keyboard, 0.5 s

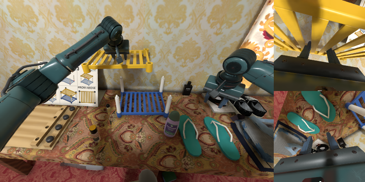R 333 330 355, 15 97 20, -78 -1 62, 46. L -91 217 588, 0 75 67, -100 0 -1, 48. Base. Camera 562, 0 60 80, 100 0 0

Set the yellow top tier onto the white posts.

L> x10 B 0 -78 0.1
